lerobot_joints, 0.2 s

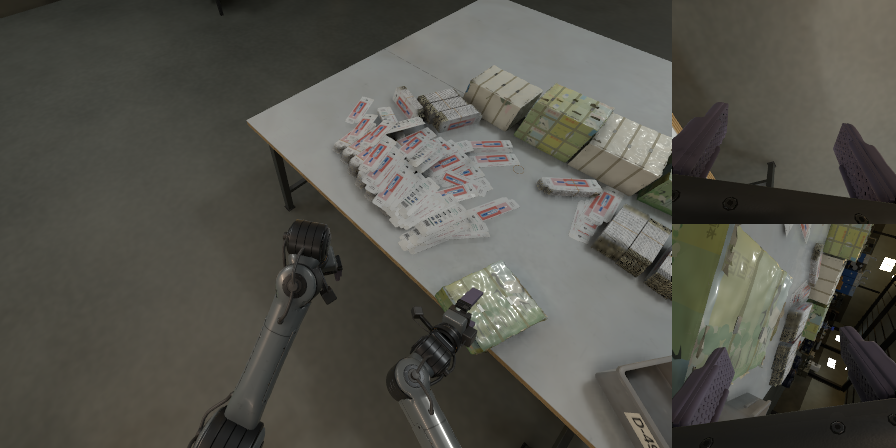R joints -24 -6 -10 106 71 -9 67, 318 -407 166, 39 -85 -36, 54 -10 83, 94. L joints 21 -9 -35 92 11 -115 25, 462 -20 252, 0 0 -100, 0 100 0, 94. Torso joints 556. Base. Camera 225 -15 913, 49 -12 -86, -23 -97 0
{"right_j1.pos": -24.3, "right_j2.pos": -6.4, "right_j3.pos": -9.8, "right_j4.pos": 106.3, "right_j5.pos": 71.2, "right_j6.pos": -9.4, "right_j7.pos": 66.7, "right_grip.pos": 100, "left_j1.pos": 21.0, "left_j2.pos": -9.3, "left_j3.pos": -34.8, "left_j4.pos": 92.1, "left_j5.pos": 11.1, "left_j6.pos": -115.0, "left_j7.pos": 25.5, "left_grip.pos": 100, "t1.pos": 556.4, "forward.pos": 0.0, "left.pos": 0.0, "turn_left.pos": 0.0}

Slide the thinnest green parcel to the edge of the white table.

{"right_j1.pos": -24.1, "right_j2.pos": -4.0, "right_j3.pos": -4.0, "right_j4.pos": 111.3, "right_j5.pos": 65.6, "right_j6.pos": -20.2, "right_j7.pos": 56.9, "right_grip.pos": 100, "left_j1.pos": 21.0, "left_j2.pos": -9.3, "left_j3.pos": -34.8, "left_j4.pos": 92.1, "left_j5.pos": 11.1, "left_j6.pos": -115.0, "left_j7.pos": 25.6, "left_grip.pos": 100, "t1.pos": 556.2, "forward.pos": 0.0, "left.pos": 0.0, "turn_left.pos": 0.0}
